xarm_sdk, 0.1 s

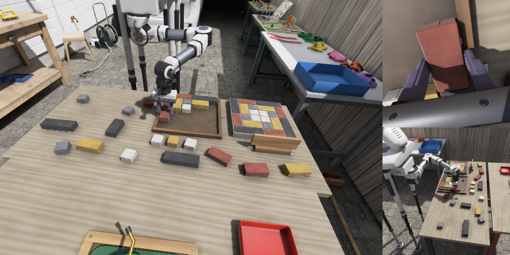R 613 203 842, 0 -1 -100, -1 -100 1, 49. Base. Camera 1328 365 1405, -74 -2 -68, -9 99 6
arm.set_servo_cartesian([613.5, 203.0, 841.6, 179.6, -0.1, -0.3])
arm.set_gripper_position(377)
base.move(0.0, 0.0, 0.0)

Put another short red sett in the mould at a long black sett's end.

arm.set_servo_cartesian([613.3, 202.1, 839.0, 179.6, -0.1, -0.3])
arm.set_gripper_position(493)
base.move(-0.2, 0.1, 0.0)
